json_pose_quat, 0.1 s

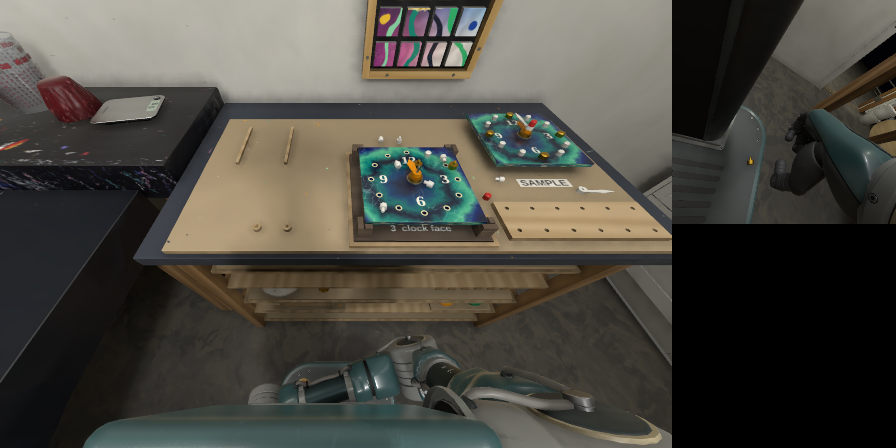R -22 155 407, -1 0 -100, -96 26 1, 17, tips 17 24 106, 17 70 108, 6 43 74, -10 40 66, -22 38 60. Base. Head 0 54. Camera 124 -1 1178, 59 0 -81, 0 -100 0
{"arm": {"position": [-0.022, 0.155, 0.407], "rotation": [0.002, 0.606, -0.795, -0.004], "gripper": 0.017, "thumb": [0.017, 0.024, 0.106], "index": [0.017, 0.070, 0.108], "middle": [0.006, 0.043, 0.074], "ring": [-0.010, 0.040, 0.066], "little": [-0.022, 0.038, 0.060]}, "base": [0.000, 0.000, 0.000], "head": [-0.001, 0.941]}

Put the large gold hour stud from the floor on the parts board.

{"arm": {"position": [-0.022, 0.154, 0.385], "index": [0.017, 0.069, 0.108], "middle": [0.006, 0.043, 0.075], "ring": [-0.010, 0.040, 0.067], "little": [-0.021, 0.038, 0.060]}}
